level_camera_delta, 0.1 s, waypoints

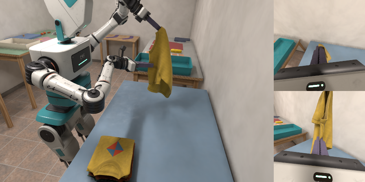R 97 377 1010, 89 19 42, 43 0 -90, 3. L 143 179 1042, 78 62 11, 15 -3 -99, 2. Base. Camera 691, 1 49 87, 100 -3 0

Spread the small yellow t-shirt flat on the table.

R498493492493500501498 L498501501507506500498 B500500500
